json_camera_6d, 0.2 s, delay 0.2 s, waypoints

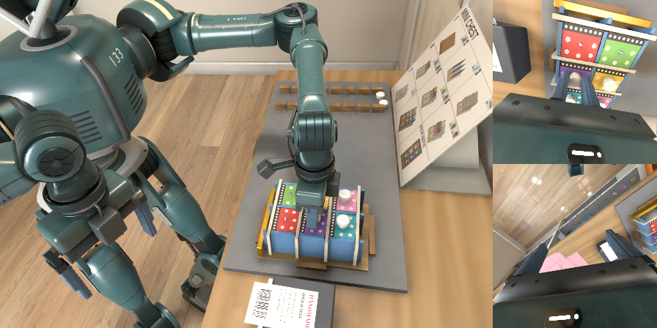R -183 132 551, 11 73 68, 60 -60 54, 110. L 131 101 758, 11 73 67, 28 -67 69, 23. Base. Camera 706, -11 -73 -68
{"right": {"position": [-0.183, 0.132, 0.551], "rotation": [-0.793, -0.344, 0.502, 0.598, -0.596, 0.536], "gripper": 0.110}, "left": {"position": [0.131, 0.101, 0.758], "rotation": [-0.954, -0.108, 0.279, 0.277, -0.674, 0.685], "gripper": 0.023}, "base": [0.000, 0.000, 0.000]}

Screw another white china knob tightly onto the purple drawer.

{"right": {"position": [-0.182, 0.132, 0.551], "rotation": [-0.793, -0.345, 0.502, 0.598, -0.596, 0.536], "gripper": 0.110}, "left": {"position": [0.132, 0.103, 0.758], "rotation": [-0.338, -0.607, 0.719, 0.935, -0.306, 0.181], "gripper": 0.014}, "base": [0.000, 0.000, 0.000]}
